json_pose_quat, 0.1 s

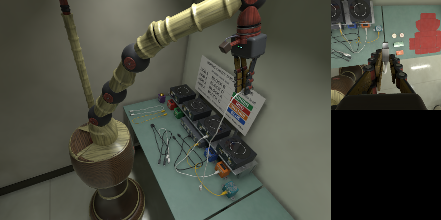R 560 -386 847, 22 -16 -96, 10 -98 19, 15. Base. Camera 124 -779 1164, 27 71 -65, 95 -30 7
{"arm": {"position": [0.560, -0.386, 0.847], "rotation": [0.090, 0.988, 0.060, 0.108], "gripper": 0.015}, "base": [0.000, 0.000, 0.000]}

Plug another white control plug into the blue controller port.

{"arm": {"position": [0.561, -0.387, 0.850], "rotation": [0.090, 0.988, 0.060, 0.109], "gripper": 0.000}}
